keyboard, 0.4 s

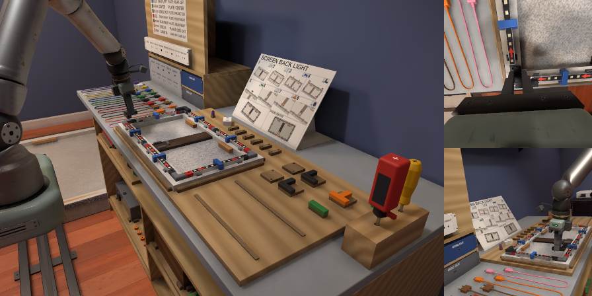R -355 410 1177, 12 99 7, 53 0 -85, 15. Camera 502, 0 44 90, 100 0 0

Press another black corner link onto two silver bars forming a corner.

> a12 f13 w6 x15
